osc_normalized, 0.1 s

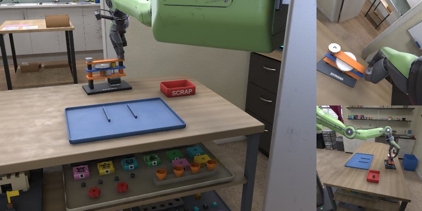R 647 -498 986, -19 -6 -98, 80 -60 -12, 10, tips 15 30 124, 15 66 125, 7 43 67, -10 40 59. Base. Camera -135 445 1245, 51 -78 -36, -84 -54 -1

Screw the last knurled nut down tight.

[0.000, 0.000, 0.000, 0.074, -0.104, -0.267, 1.00, 0.000, 0.000, 0.000, 0.000, 0.000, 0.000, 0.000, 0.000, 0.000, 0.000, 0.000, 0.000, 0.000, 0.000, 0.000]
